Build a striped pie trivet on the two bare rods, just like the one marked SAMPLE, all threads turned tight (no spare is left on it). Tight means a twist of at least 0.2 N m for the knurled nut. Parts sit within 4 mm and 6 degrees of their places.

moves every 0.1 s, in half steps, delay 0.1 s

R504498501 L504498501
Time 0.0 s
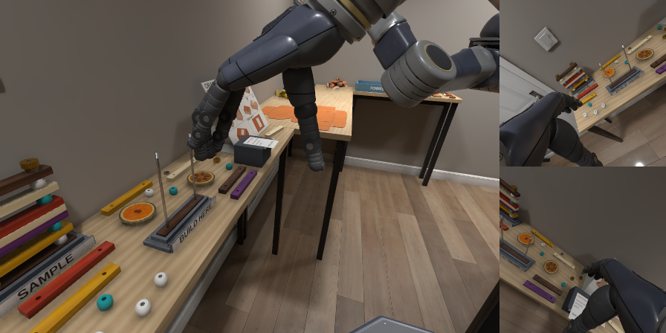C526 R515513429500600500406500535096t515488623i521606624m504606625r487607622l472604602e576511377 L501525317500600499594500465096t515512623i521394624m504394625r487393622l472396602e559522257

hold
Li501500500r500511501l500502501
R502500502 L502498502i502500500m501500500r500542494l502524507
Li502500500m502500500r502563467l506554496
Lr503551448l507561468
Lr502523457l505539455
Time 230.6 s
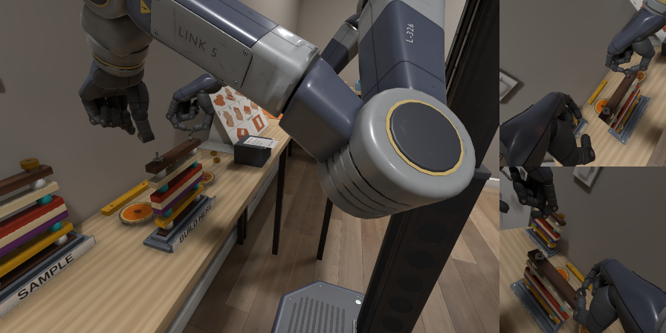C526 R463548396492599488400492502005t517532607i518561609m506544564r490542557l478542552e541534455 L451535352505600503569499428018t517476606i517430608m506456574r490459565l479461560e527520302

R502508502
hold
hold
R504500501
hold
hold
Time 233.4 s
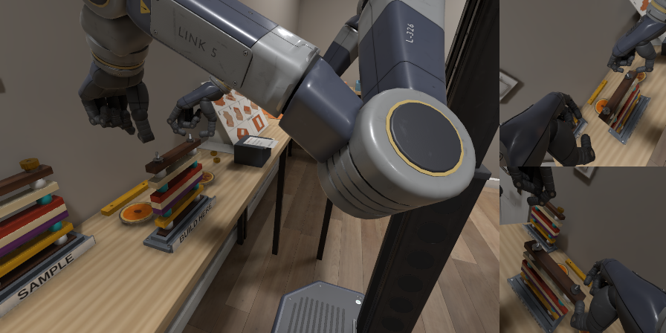C526 R465552402493599489400493501017t517524606i517570607m506543574r490542563l478540558e546537458 L451535352505600503569499428018t517476606i517430608m506456574r490459565l479461560e527520302

R515524587506498497500e536520539
R513540585505496495500l500499501
R511548583505496495500r500499501
R506548582506496497500
R506548582506498497500r500499501
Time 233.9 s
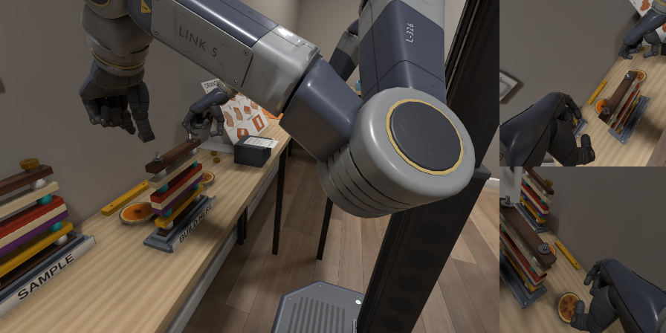C526 R467562425496600493400496498017t517524606i517570607m506543574r490541565l478539559e558543467 L451535352505600503569499428018t517476606i517430608m506456574r490459565l479461560e527520302

R506548582508498497500
R506550582508496497500
R508550580506496497500
R509548571504498497500
R507542562
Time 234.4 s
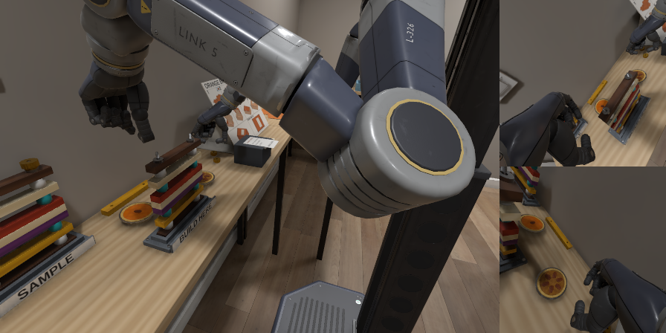C526 R469576447500600499400500495017t517524606i517570607m506543574r490540566l478539559e568546469 L451535352505600503569499428018t517476606i517430608m506456574r490459565l479461560e527520302

R505528544502500500500
R504516528
R504504514
hold
R502498502
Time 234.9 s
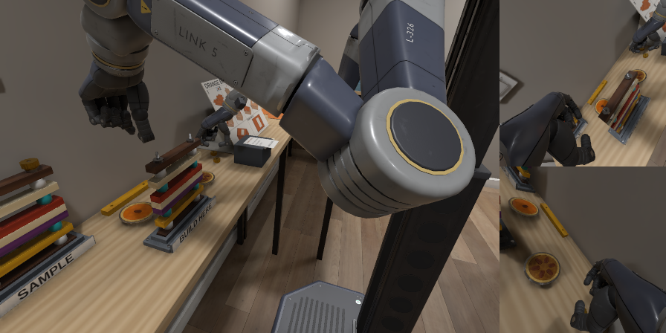C526 R469580454500600500400500495017t517524606i517570607m506543574r490540566l478539559e570547469 L451535352505600503569499428018t517476606i517430608m506456574r490459565l479461560e527520302

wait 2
Rt500498504i500504506m500500504
Rt500489513i501515515m499505523
Rt500476517i502527516m498528544
Rt499470512i506527510m499552544
Rt500475504i506519502m500555526
Rt498486499m502534506
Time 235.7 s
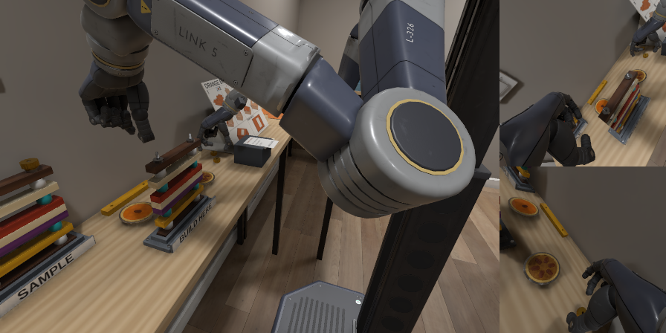C526 R469580454500600500400500495078t517497624i521601625m504580623r490540566l478539559e570547469 L451535352505600503569499428018t517476606i517430608m506456574r490459565l479461560e527520302

Ri502503499m502517500
Rm501507500
hold
hold
Rt500502501i500499500m500499500
R502500502t500515502i500491501m500491500
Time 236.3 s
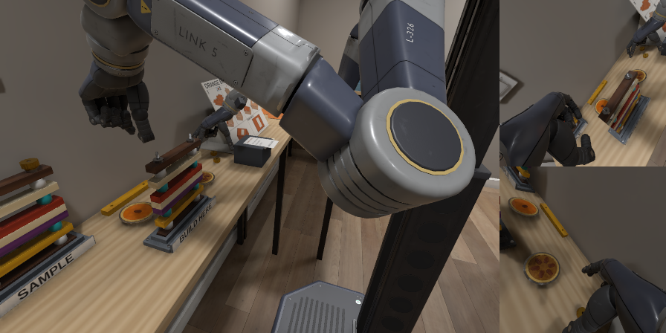C526 R469580454500600500400500495096t515488623i524604625m506606625r490540566l478539559e570547469 L451535352505600503569499428018t517476606i517430608m506456574r490459565l479461560e527520302

R501500504t500517501i500489500m500488500
R499502508500498500500m500488500
R496502513500496500500t500509500m500488500
R494502517t500513500i500493499m500488500
R495504519500496500500t500515500i500489500m500488500
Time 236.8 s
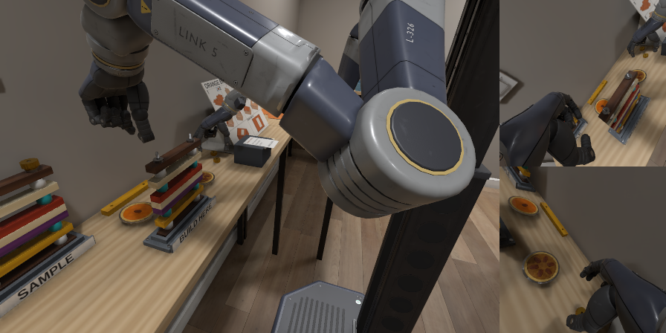C526 R468581455500600500400500493068t515507625i523591625m506589625r490540566l478539559e569547470 L451535352505600503569499428018t517476606i517430608m506456574r490459565l479461560e527520302

R497508523500494500500i500488500m500488500
R500508526500494502500t500502500i500488500m500489500
R502508528500494502500t500501500i500495500m500495500
R504508526500494500500t500501500i500495500m500497500
R506506523500496500500i500499500m500498500
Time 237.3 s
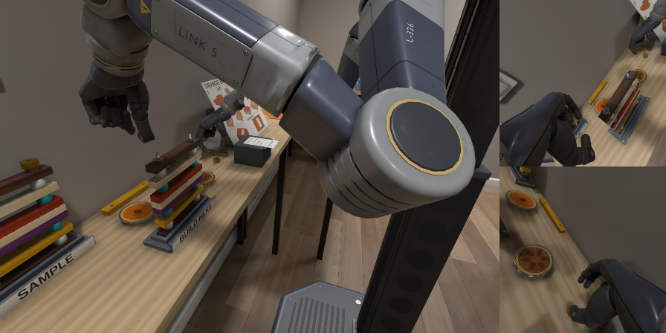C526 R467583462500600500401500488041t515519625i523576625m506574626r490540566l478539559e570546471 L451535352505600503569499428018t517476606i517430608m506456574r490459565l479461560e527520302

R509506521500496500500t500506499i500497499m500496499r500500497l501501498
R511506517500496500500t500502500i500499500m500499500r500500501l501500500
R510504513500496500500t499500500m500501500r500500501
R508504511
R507504509t500499500
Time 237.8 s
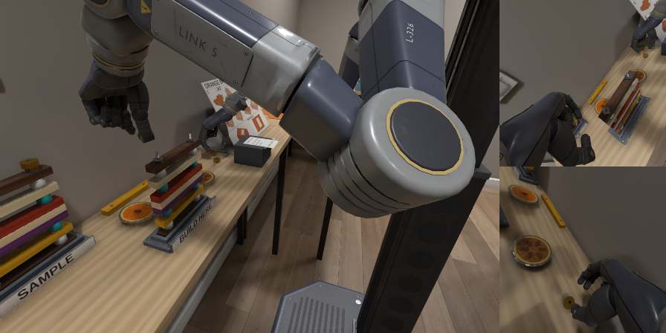C526 R469585466500600500401500484036t515522624i523573625m506572625r490540566l479539559e571547472 L451535352505600503569499428018t517476606i517430608m506456574r490459565l479461560e527520302

Rt500499500
R505500503
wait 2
R502498502
hold
R502500502
R502514502
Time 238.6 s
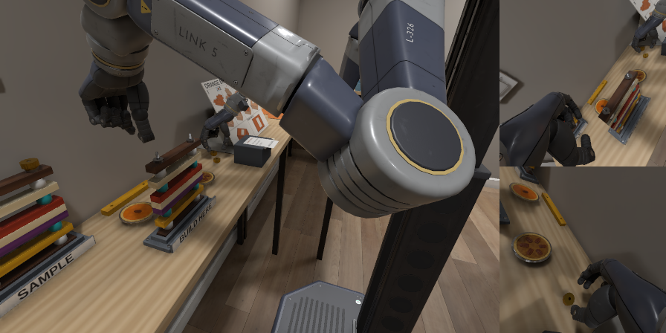C526 R470585467500600500401500484037t515521624i523573625m506573625r490540566l479539559e572547472 L451535352505600503569499428018t517476606i517430608m506456574r490459565l479461560e527520302

R504530501
R504538499
R502540500
R502532502
R504520501
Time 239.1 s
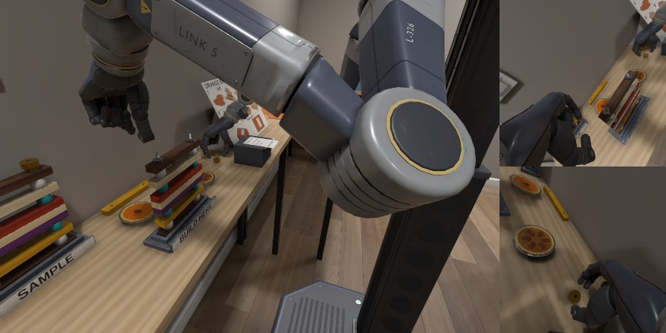C526 R470594467500600500401500484037t515521624i523573625m506573625r490540566l479539559e573547471 L451535352505600503569499428018t517476606i517430608m506456574r490459565l479461560e527520302

hold
hold
hold
Rt500508500i500491500m500492500
Rt500512500i500488500m500488500
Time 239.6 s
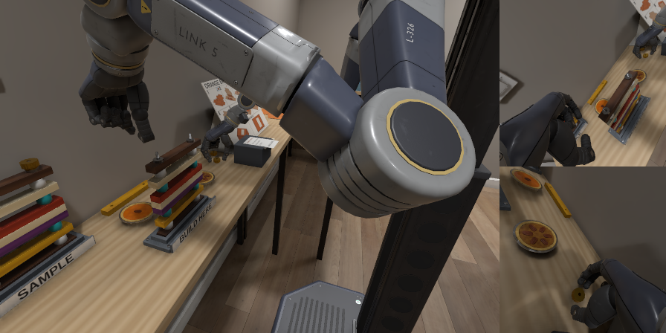C526 R470596467500600500401500484034t515522624i523571626m506571625r490540566l479539559e573547471 L451535352505600503569499428018t517476606i517430608m506456574r490459565l479461560e527520302

Rt500509500i500491500m500492500
Rt501506499i500497499m500497499r500500499
Rt502513496i499495498m500496497r500500497l500500498
Rt502521492i499490496m500492495
R499492496t502520493m500491496r500500497l501500497
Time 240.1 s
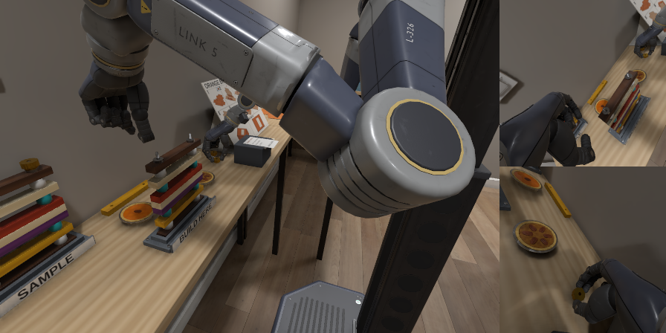C526 R470596467500600500401500484018t515531624i524565625m506564624r490540564l479539558e573547471 L451535352505600503569499428018t517476606i517430608m506456574r490459565l479461560e527520302

R494476487t502520493i498487496m499490496r500500497
R485454468m499490497l501501497
R478436447r500500497
R474424433l500500498
R479422426r500501497l500500498e453482509
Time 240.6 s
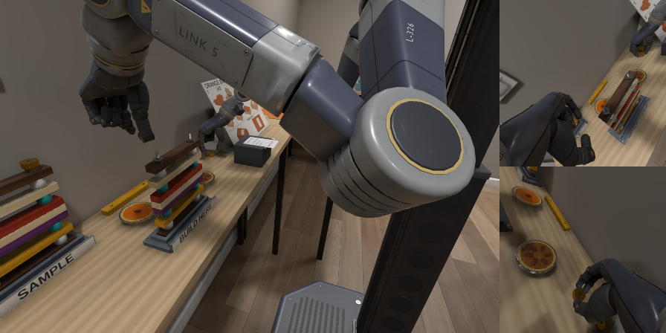C526 R465583457500600500401500484017t515531624i524564625m506563625r490540560l479540554e566546471 L451535352505600503569499428018t517476606i517430608m506456574r490459565l479461560e527520302

R484424422
R488426421
R494428418r500501498l500501498
R500430417
R503430415
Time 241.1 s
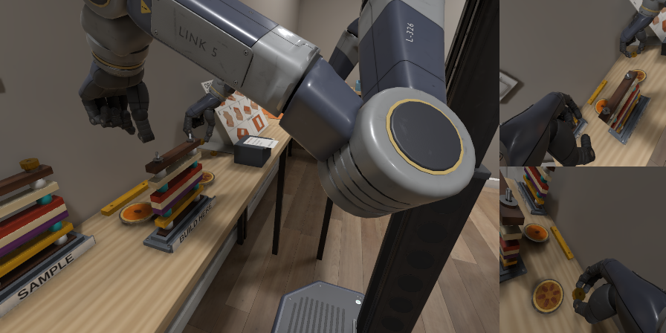C526 R461563434500600500401500484017t515531624i524564625m506563625r490542557l478541551e553540470 L451535352505600503569499428018t517476606i517430608m506456574r490459565l479461560e527520302

R507432414r499501499l500501499
R509432416
R507432416
R506436416
R504446417
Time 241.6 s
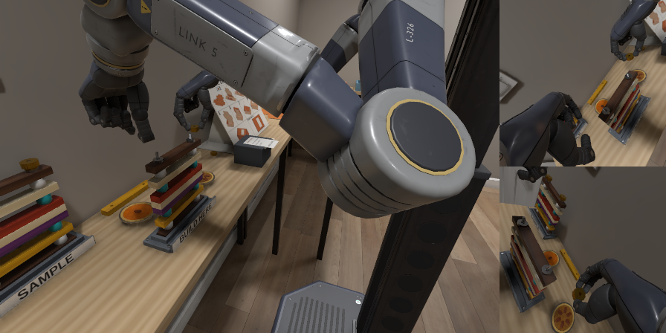C526 R462545411500600500401500484017t515531624i524564625m506563625r490542556l478542551e539532462 L451535352505600503569499428018t517476606i517430608m506456574r490459565l479461560e527520302

R504460431
R505476453
R505488477
R505494493
hold
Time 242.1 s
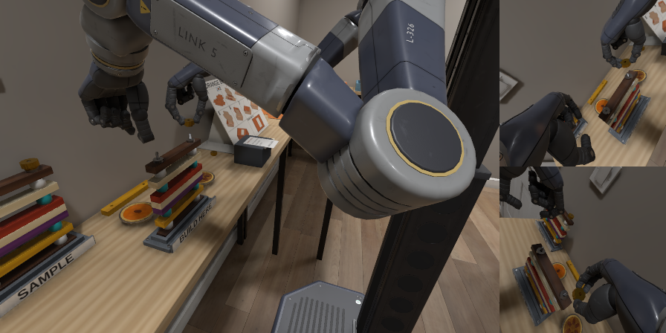C526 R463539399500600500401500484017t515531624i524564625m506563625r490542556l478542551e534527455 L451535352505600503569499428018t517476606i517430608m506456574r490459565l479461560e527520302

hold
hold
R504502487
R507508477
R506512483e497498496
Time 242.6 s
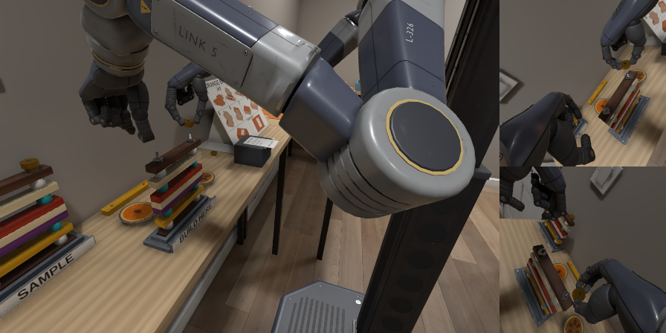C526 R463540396500600500401500484017t515531624i524564625m506563625r490542556l478542551e534527454 L451535352505600503569499428018t517476606i517430608m506456574r490459565l479461560e527520302

R505514493
R504514499
R504514501
hold
hold
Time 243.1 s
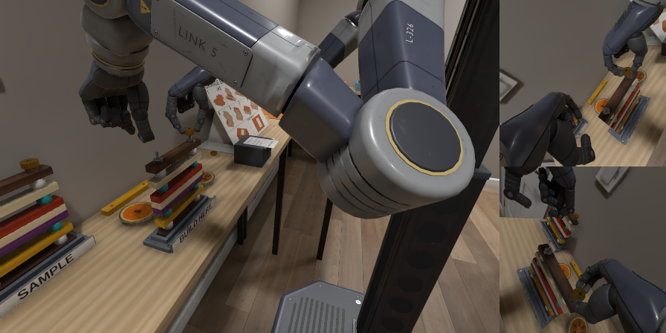C526 R464544395500600500401500484017t515531624i524564625m506563625r490542556l478542551e535528454 L451535352505600503569499428018t517476606i517430608m506456574r490459565l479461560e527520302

hold
R502504502
R502508502
R502508502
R502506502500502500500
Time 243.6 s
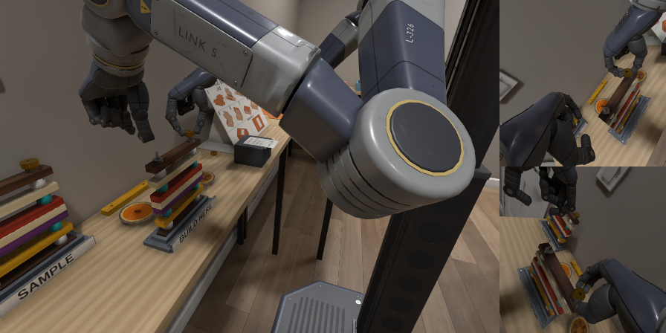C526 R463545395500600500401500484017t514531624i524564625m506563625r490542556l478542551e535528454 L451535352505600503569499428018t517476606i517430608m506456574r490459565l479461560e527520302

R504502501500516500500
R504500501500532500500
R502500502500538500500
R502500502500538500500
R502500502500538500500
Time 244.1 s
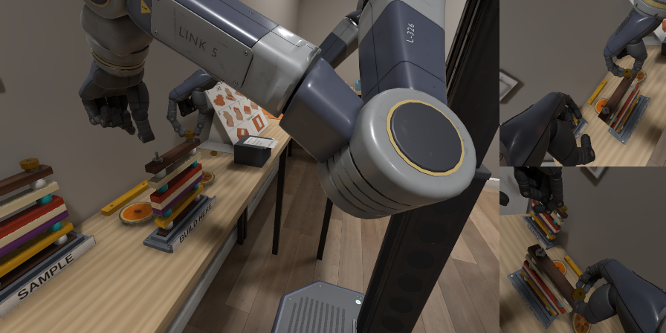C526 R463546395500600500401500511017t514531624i524564625m506563625r490542556l478542551e534527450 L451535352505600503569499428018t517476606i517430608m506456574r490459565l479461560e527520302

R504500501500538500500
R504500501500538500500t505520493r500501500
R503500504500536500500
R503500504500522500500
hold
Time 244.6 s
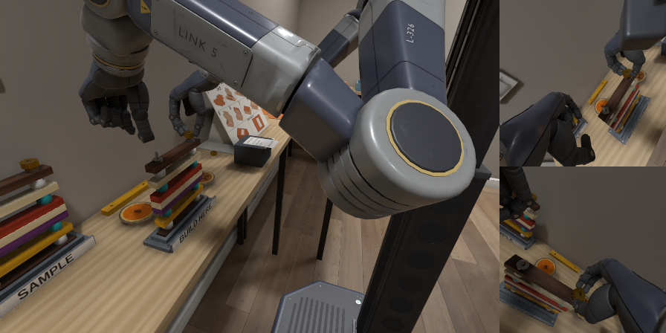C526 R463546395500600499409500540017t515531624i524564625m506563625r490543556l478542551e533524443 L451535352505600503569499428018t517476606i517430608m506456574r490459565l479461560e527520302

hold
hold
Lt500502504i500497505m500500504
Lt501511513i500486514m499495523
Lt502524517i501473516m499478542
Lt501531512i504470509m499446544
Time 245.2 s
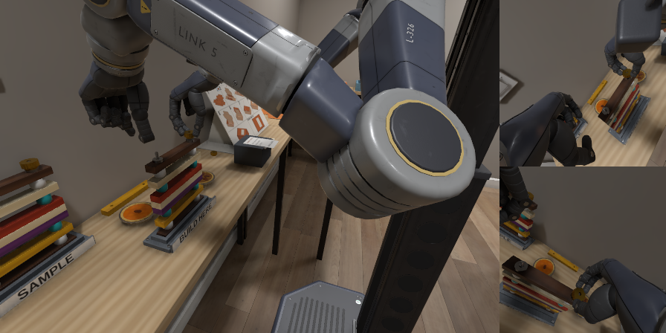C526 R463546395500600500409500541017t516531624i524564625m506562625r490543556l478542551e533524443 L451535352505600503569499428030t518483616i517420619m506455589r490459565l479461560e527520302

Lt499525504i505483503m500448527
Rt502521493m500493497 Lt496513499i506493500m502461508
Li504498500m501483500
hold
Re494494503
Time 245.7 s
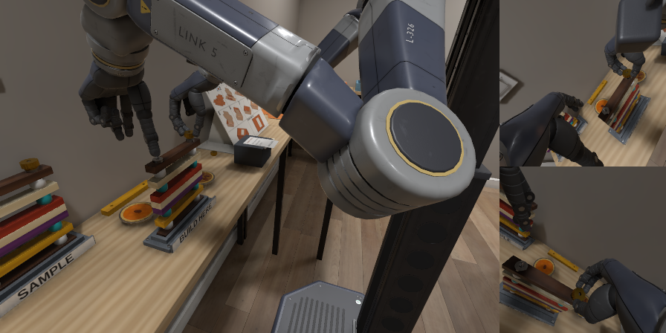C526 R463546395500600500409500540017t515531624i524564625m506562625r490543556l478542551e533524443 L451535352505600503569499428096t515512623i524395625m506395626r490459565l479461560e527520302

R502500502e484484513
Re475476522
Re472472527 Li500498499
Re472468527
Re473466524
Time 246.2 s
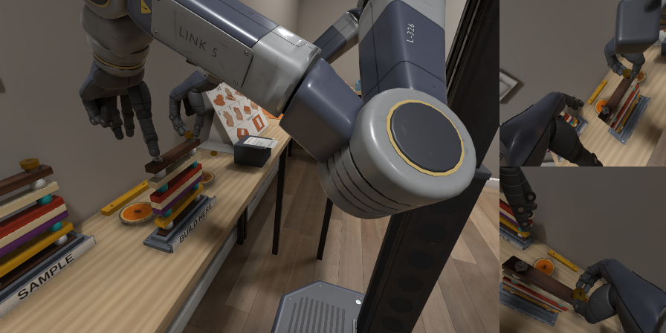C526 R463546395500600500409500541017t515531624i524564625m506563625r490543556l478542551e527518449 L451535352505600503569499428096t515512623i524397625m506394625r490459565l479461560e527520302

Re475464522
Re475462522
R504500501500500500500e480468515
Re491484505
hold
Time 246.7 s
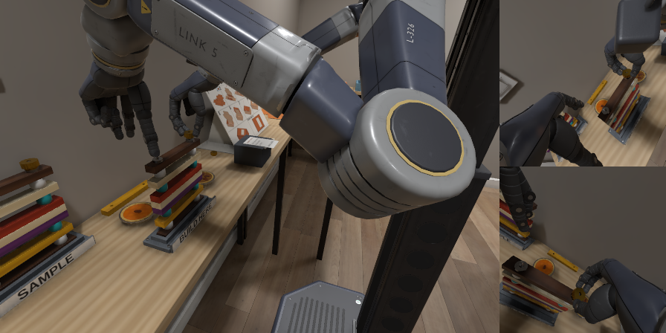C526 R464546395500600500409500541017t515531624i524564625m506563625r490543556l478542551e522511454 L451535352505600503569499428096t515512623i524398626m506394625r490459565l479461560e527520302

hold
Rt502520493 Li500498499m500501500
Rt501510498i499494499m500497499 Lt500491501i500507500m500509500
Rt500499500i500501500m500501500 Lt500489502i500509500m500512500
Rt500498500i500502500m500502500 Lt500487501i500508499m500512500
R502500502t500498500i500503500m500503500 Lt500488500i500508499m500512500
